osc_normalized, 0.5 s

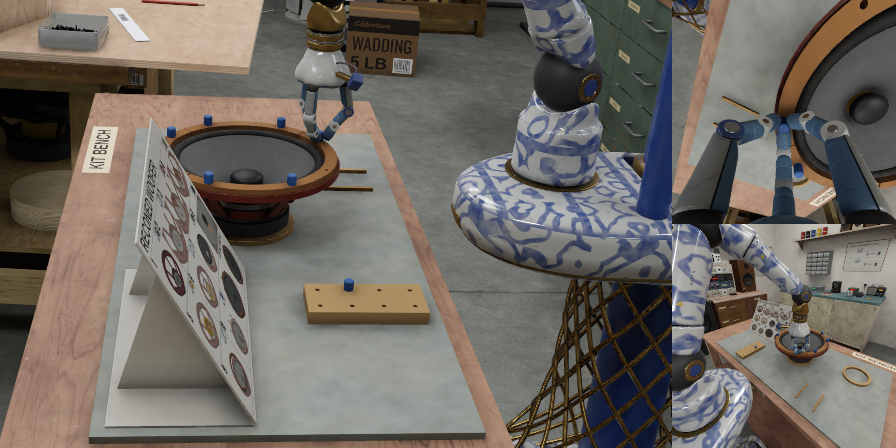R 454 -70 156, -1 2 -100, 100 0 -1, 8, tips 0 -13 146, 10 6 146, -10 6 146. Base. Camera 660 1609 796, -13 -89 -43, -99 11 7

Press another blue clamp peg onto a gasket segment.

[-0.001, 0.000, 0.060, 0.000, 0.000, 0.000, 0.82, 0.000, -0.141, 0.071, 0.158, 0.100, 0.112, -0.164, 0.096, 0.114, 0.000, 0.000, 0.000]
